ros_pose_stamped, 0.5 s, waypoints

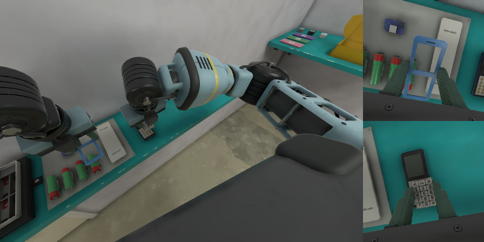R 509 -35 58, 35 8 -93, 24 -97 0, 31. L 484 141 88, 31 6 -95, 23 -97 1, 46. Camera 208 -31 403, 57 -26 -78, -42 -91 0
right_pose: {position: {x: 0.5088, y: -0.0347, z: 0.0576}, orientation: {x: -0.976, y: -0.121, z: -0.180, w: 0.021}}
right_gripper: {position: 0.0310}
left_pose: {position: {x: 0.4844, y: 0.1407, z: 0.0875}, orientation: {x: -0.980, y: -0.117, z: -0.161, w: 0.012}}
left_gripper: {position: 0.0458}

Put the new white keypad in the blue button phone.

right_pose: {position: {x: 0.5047, y: -0.0243, z: 0.0386}, orientation: {x: -0.976, y: -0.120, z: -0.180, w: 0.022}}
right_gripper: {position: 0.0252}
left_pose: {position: {x: 0.4843, y: 0.1405, z: 0.0872}, orientation: {x: -0.980, y: -0.117, z: -0.160, w: 0.011}}
left_gripper: {position: 0.0369}
